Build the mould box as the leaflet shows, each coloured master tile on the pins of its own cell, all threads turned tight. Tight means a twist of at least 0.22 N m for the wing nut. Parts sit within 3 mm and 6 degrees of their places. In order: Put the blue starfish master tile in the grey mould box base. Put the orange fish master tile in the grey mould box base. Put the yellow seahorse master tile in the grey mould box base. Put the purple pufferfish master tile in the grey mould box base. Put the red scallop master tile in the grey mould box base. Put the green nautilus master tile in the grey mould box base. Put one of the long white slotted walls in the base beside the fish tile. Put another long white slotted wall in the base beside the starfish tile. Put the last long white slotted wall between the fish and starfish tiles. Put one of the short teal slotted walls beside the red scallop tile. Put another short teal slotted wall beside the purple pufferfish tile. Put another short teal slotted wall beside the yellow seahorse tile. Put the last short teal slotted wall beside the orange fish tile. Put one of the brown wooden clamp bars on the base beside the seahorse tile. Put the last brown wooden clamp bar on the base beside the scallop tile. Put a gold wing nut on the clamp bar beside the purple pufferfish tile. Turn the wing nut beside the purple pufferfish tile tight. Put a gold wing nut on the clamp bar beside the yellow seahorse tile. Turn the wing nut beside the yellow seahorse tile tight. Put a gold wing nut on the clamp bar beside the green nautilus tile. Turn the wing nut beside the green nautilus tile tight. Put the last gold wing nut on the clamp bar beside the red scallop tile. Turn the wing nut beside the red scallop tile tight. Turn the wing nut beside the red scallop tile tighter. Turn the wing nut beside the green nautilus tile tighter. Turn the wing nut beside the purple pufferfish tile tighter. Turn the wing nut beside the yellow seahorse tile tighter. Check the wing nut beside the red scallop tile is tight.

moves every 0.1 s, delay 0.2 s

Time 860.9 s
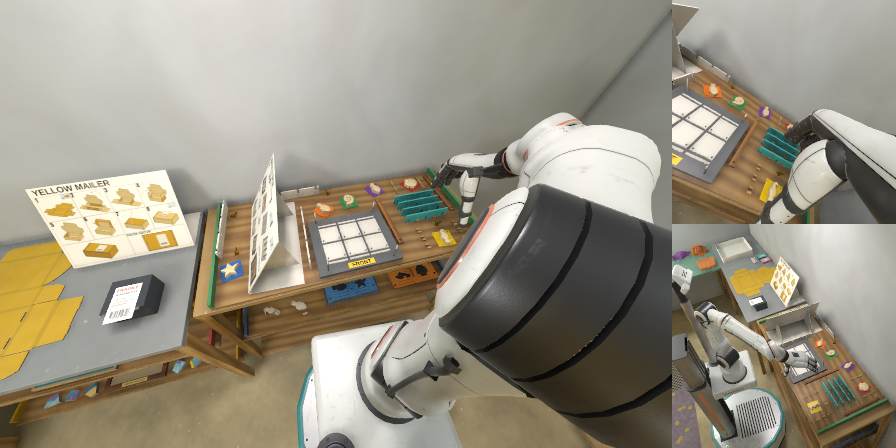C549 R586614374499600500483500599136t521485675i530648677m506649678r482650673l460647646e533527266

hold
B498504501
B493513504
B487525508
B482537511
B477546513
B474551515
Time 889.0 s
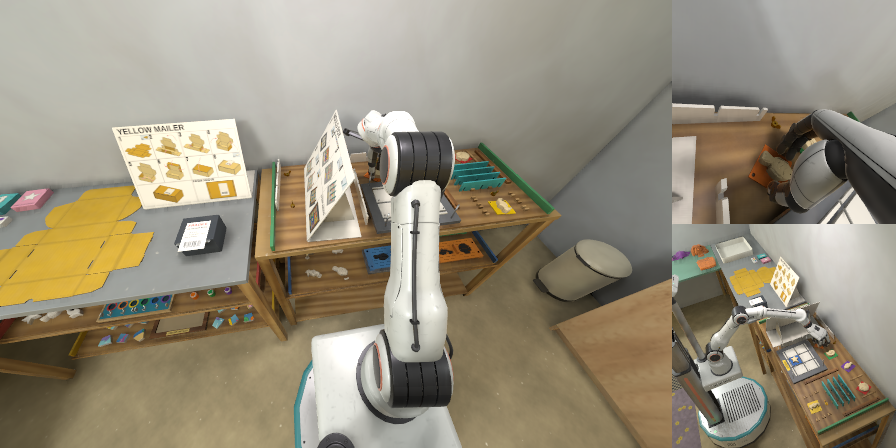C550 R547650458500600499559501581048t522532677i534602678m509601678r486557594l470555584e535551331

Rt500504500i500495500m500495500
Ri500495500m500495500
Rt500504500i500495500m500495500
Rt500504500i500495500m500499500
Rt500499500i500495500
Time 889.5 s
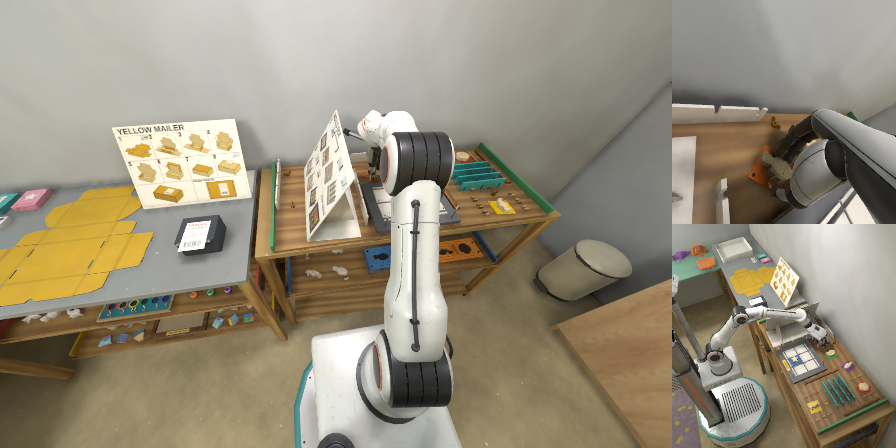C550 R547650458500600499559501581034t522538677i534593678m509593678r486557594l470555584e535551331

Rt500504499i500499500m500497499r500500499
Rt500512497i499496498m500493497r500501496l500501497
Rt501515496i499496498m500493497r500500496l501500496
Rt501514497i499495499r500500496l501501496
Rt501514497i499494499m499493498r500500496l501501496
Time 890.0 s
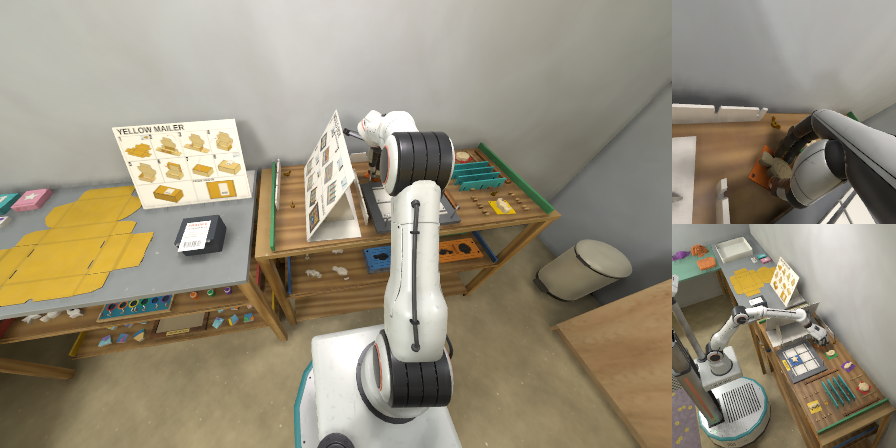C550 R547650458500600499559501581031t522539676i534591678m509592678r486558591l470556582e535551331

Rr500500496
Rm500492498r500501496l500501497
Rt501515497r500501496l500501497
Rt501515496i499493498r499501496l500501497
R501493499t501516496r499501496l500501497
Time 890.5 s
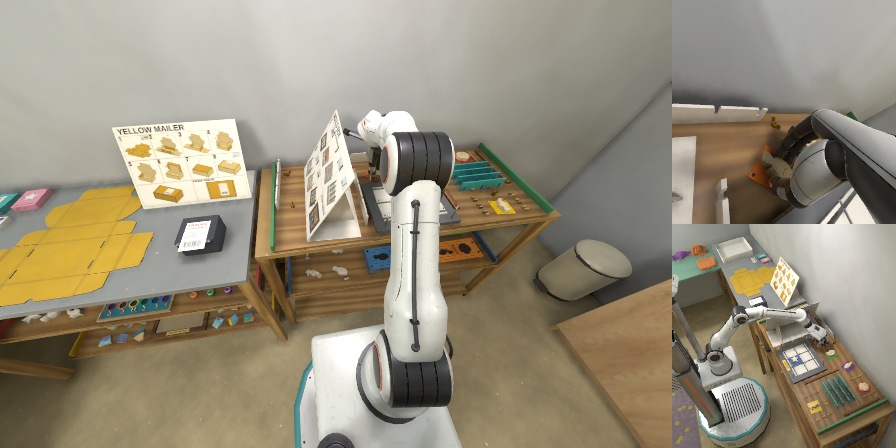C550 R547650458500600499559501581030t522540676i534591678m509592678r486557586l470557577e535551331

R501485498500499500500m499492497
R504476494500496500500t501517496i499492498m499491497r500502498l500501498
R508473489500493500500
R515475478500487500500t501518495m500490496r500502499
R521481469500481500500
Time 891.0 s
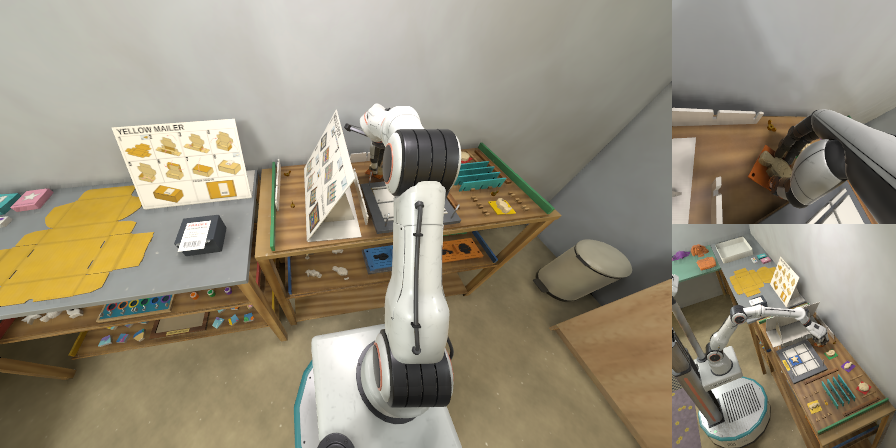C550 R549643456500600499556501583030t522540677i534591678m509592678r486560580l469559573e536549328

R522489470500481501500
R518495475500484501500
R516500477499486501500
R516500477499486501500
R517499476500486501500
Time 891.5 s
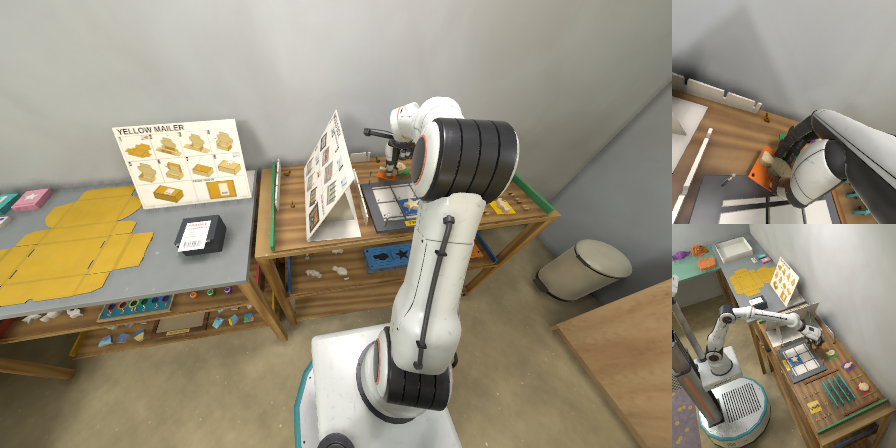C550 R558636443501600499527500596030t522540676i534591678m509592678r486561580l469559572e542538314

R518499474500485501500
R518500474500484501500
R518502475500484501500
R516503476499485501500
R512505482499489501500
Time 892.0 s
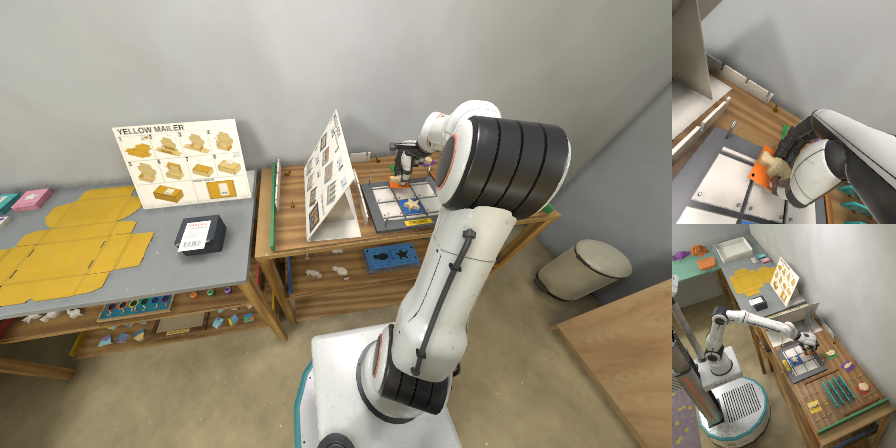C550 R568637430500600500498500600030t522540676i534591678m509592678r486561580l469559572e546534305

R507507489500494501500
R503505494499497501500
hold
hold
hold
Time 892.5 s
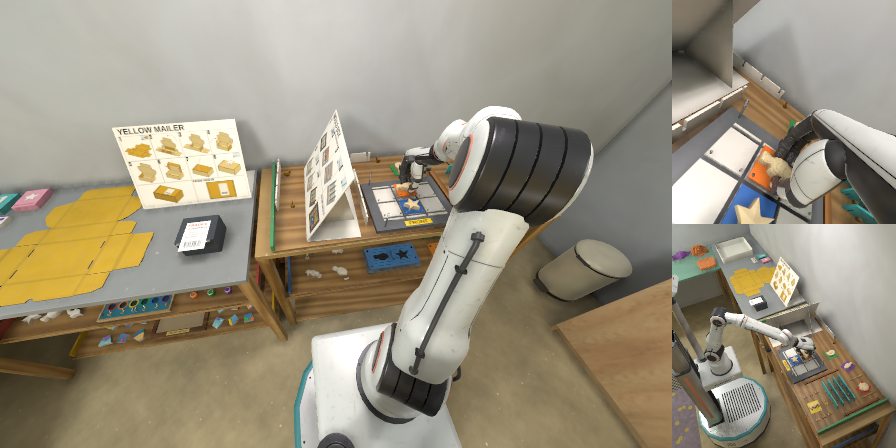C550 R572639423499600500483500599030t522540676i534591678m509592678r486561580l469559572e549534303

hold
hold
R499500499
hold
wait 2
R500500499
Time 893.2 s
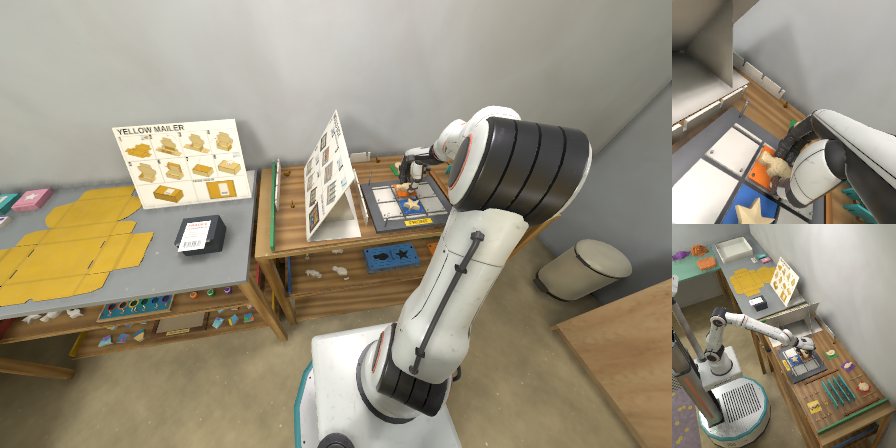C550 R572639423499600499483501599030t522540676i534591678m509592678r486561580l469559572e550534303

R501502499501500499500
R501503499
R500503499
R499504499
R499504499
R500504499i498491497
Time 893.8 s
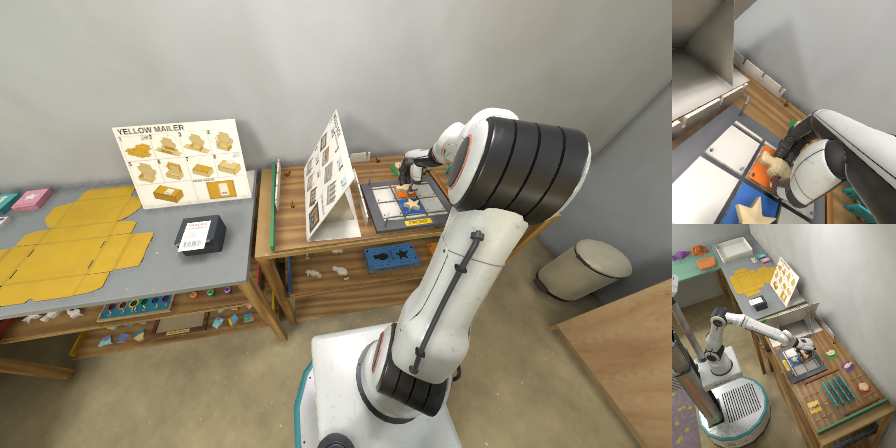C550 R572641423500600500483500599030t522540676i534591678m509592678r486561580l469559572e550534303

R500506499
hold
hold
R500502499
R500500499
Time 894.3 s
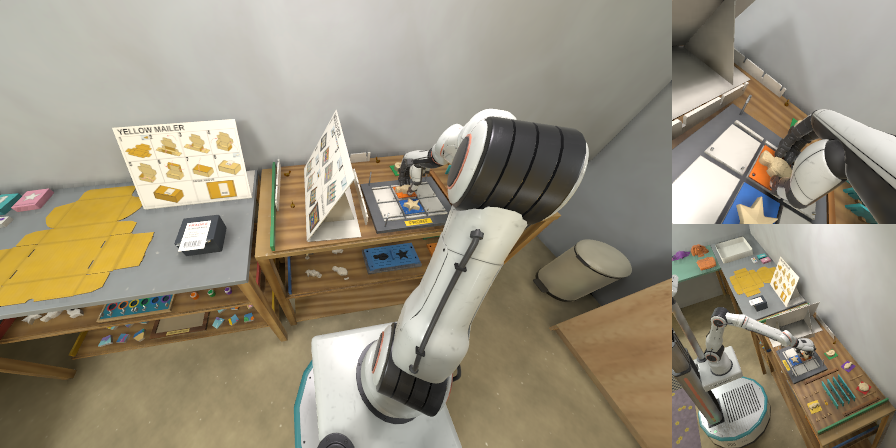C550 R572642424500600500483500599029t522541676i534591678m509592678r486561580l469559572e550534304

R500500500
R500500501
R500500501
hold
R500499500
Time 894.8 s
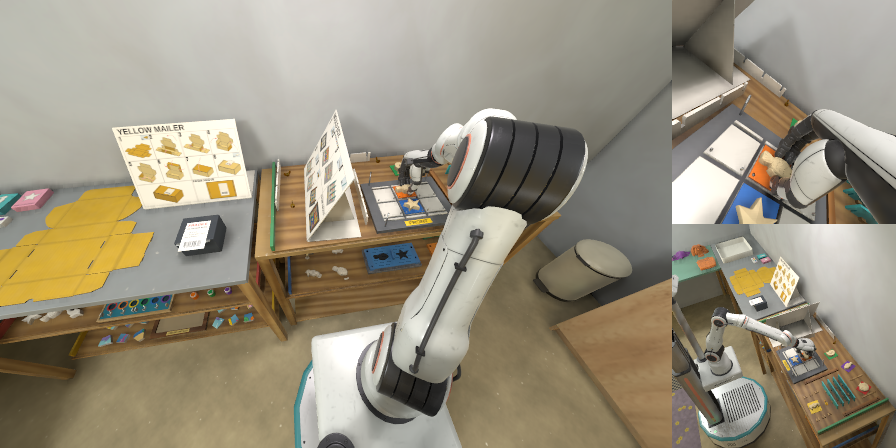C550 R572642424500600500483500599030t522541676i533591678m509592678r486561580l469559572e550535304

R500499500
hold
R499498499
hold
R499499498
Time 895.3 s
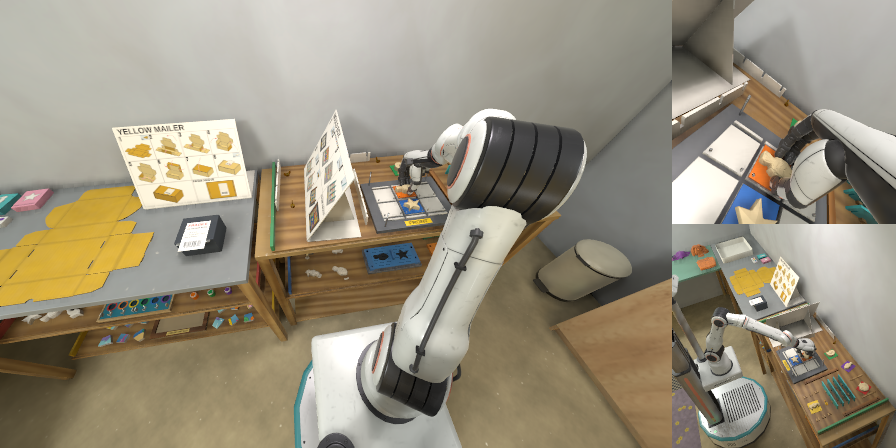C550 R572642424500600500483500599030t522540676i533591678m509592678r486561580l469559572e550535304

hold
R501499498
hold
R501499499
R501499500
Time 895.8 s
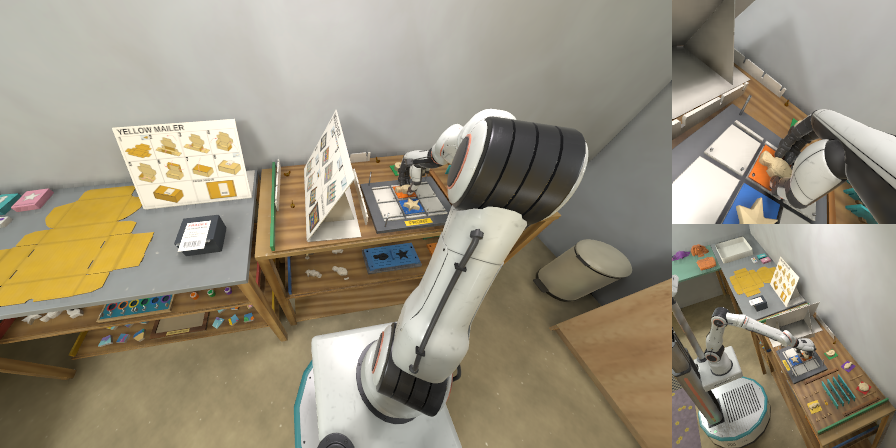C550 R572642424500600500483500599030t522540676i533591678m509592678r486561580l469559572e550535304

hold
R500500500
R499501499
R499502499
R499501499
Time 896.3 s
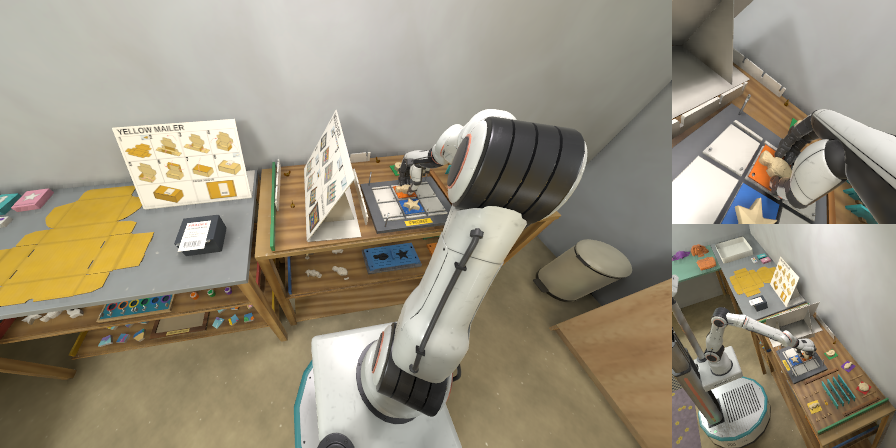C550 R572643424500600500483500599030t522540676i533591678m509592678r486561580l469559572e550535304

R499500499500499500500
hold
hold
R500499499t501513497i499493498m499492497
Rt500504499i500498499m500497499
Rt500499500i500501500m500501500
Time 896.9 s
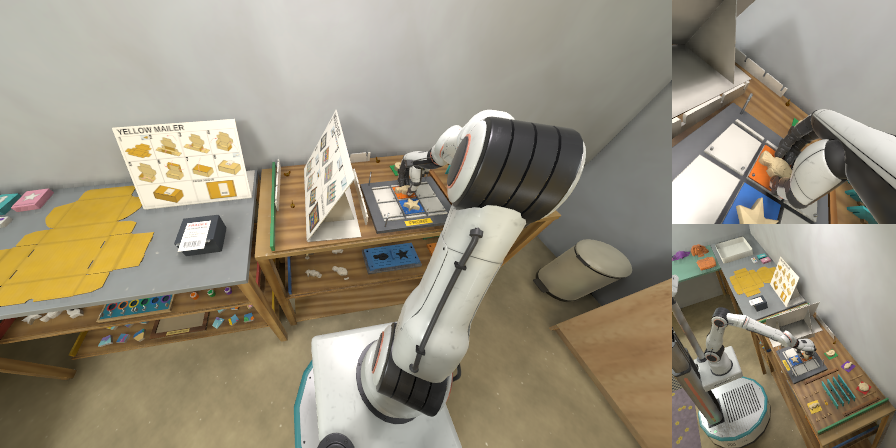C550 R572643424500600500482500598030t522540676i533591678m509592678r486561580l469559572e550535305

Rt500499500i500501500
R500499499t500499500i500502500m500502500
Rt500498500i500503500m500503500
Rt500496500i500505500m500506500r500499502l500499502
Rm500504500r500498506
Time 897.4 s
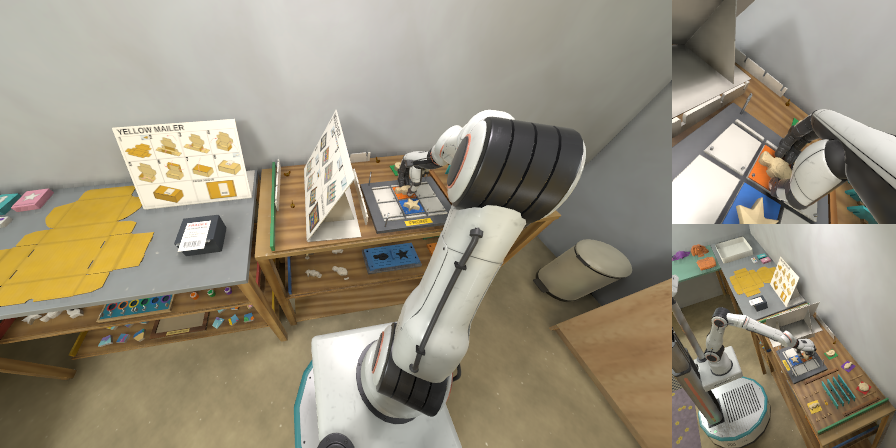C550 R572643424500600500482500598034t522538676i534592678m509593678r486561580l469559572e550535305

Rt500499500i500503500r500498505l501497507
Rr500498509l501498504
R500498499l501497505
R500492499r500499506l501498504
R500486499
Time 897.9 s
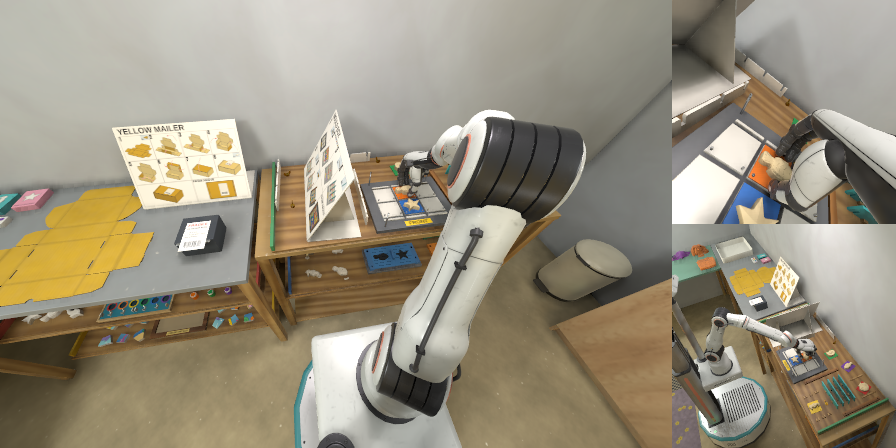C550 R572643424500600500482500598042t522535676i534598678m509599678r486558587l469556578e550535305

R500484499r500500502l501500502
R499486499l500501502
R500491499
Rl500501502
hold
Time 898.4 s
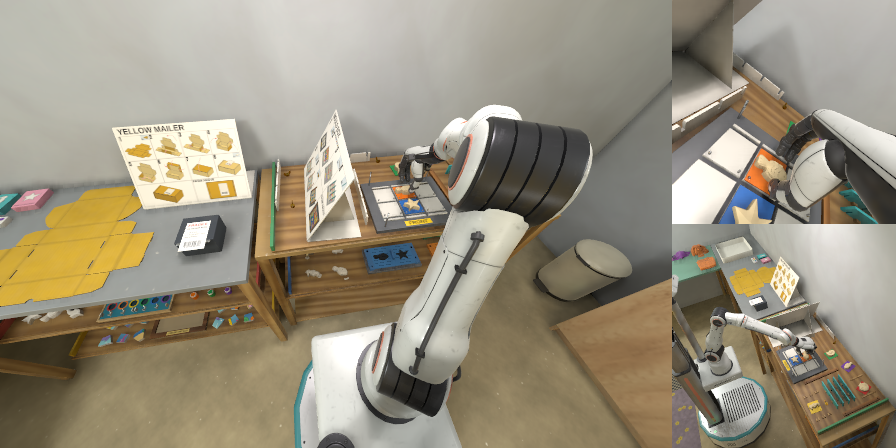C550 R572638424500600500482500598042t522535676i534598678m509599678r486557594l470555583e549534303

hold
R505495498500503500500
R512491497500507500500
R523491495500512500500
R533494494500517500500
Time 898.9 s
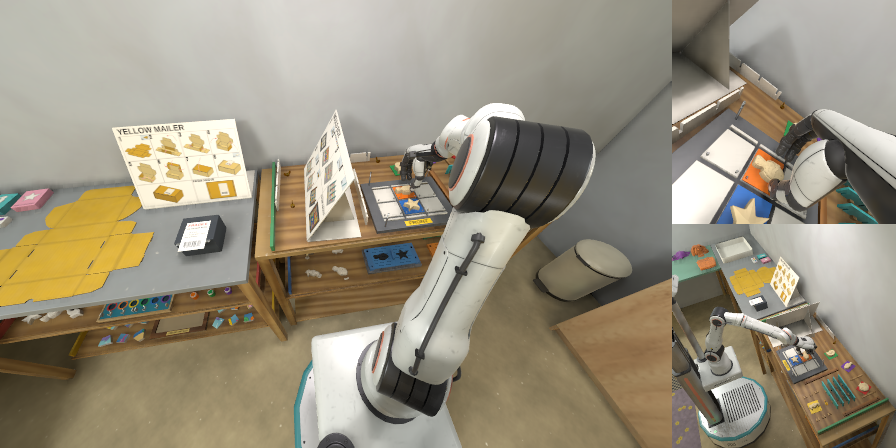C550 R574636424500600500486500599042t522535676i534598678m509599678r486557594l470556585e549534302

R544497492500522500500
R550498491500525499500
R555499490500528499500
R557499490500530499500
R557499490500530498500
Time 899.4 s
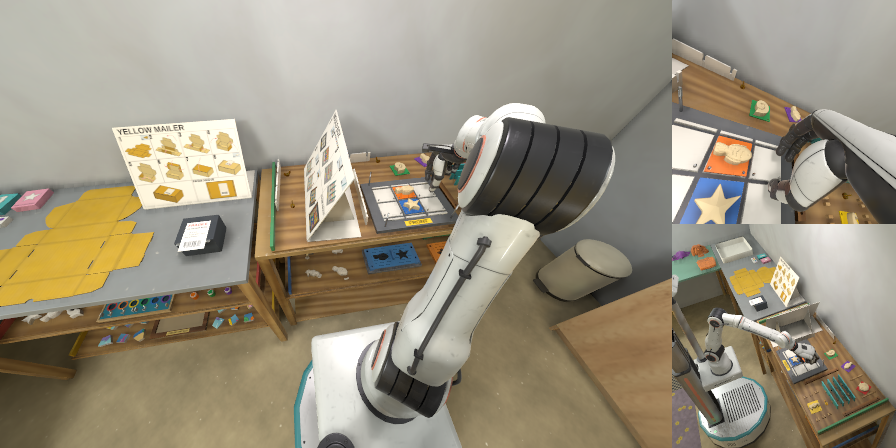C550 R596634420499600499524501597042t522535676i534598678m509599678r486557594l470556585e551533300

R557499490499529498500
R558499490499529498500
R559499490500530498500
R557499490500530498500
R556499490499529498500
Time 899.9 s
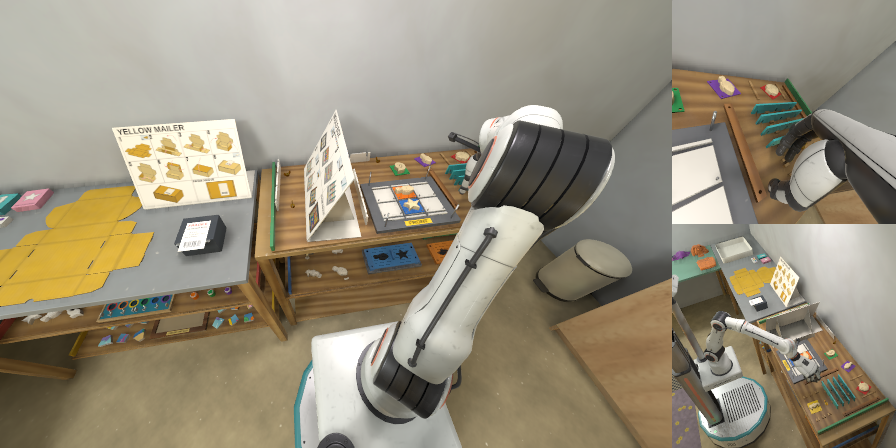C550 R628634415498600500573502568042t522535676i534598678m509599678r486557594l470556585e557536304

R555499491499528498500
R553500491499527498500
R544504492499523498500
R534508493499518498500
R521510496499511498500
